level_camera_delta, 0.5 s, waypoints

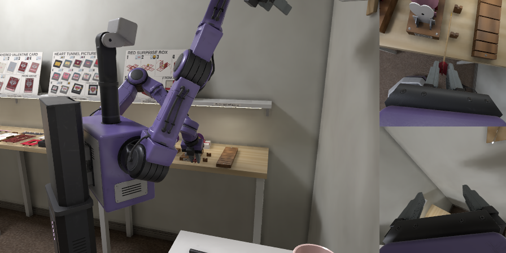R 293 -178 969, 80 44 41, 32 27 -91, 94. L 26 447 1209, 15 86 48, 95 0 -30, 21. Base. Camera 496, 0 23 97, 100 0 0

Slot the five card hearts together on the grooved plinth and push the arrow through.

R500500500 L430496482500499501495 B500500501
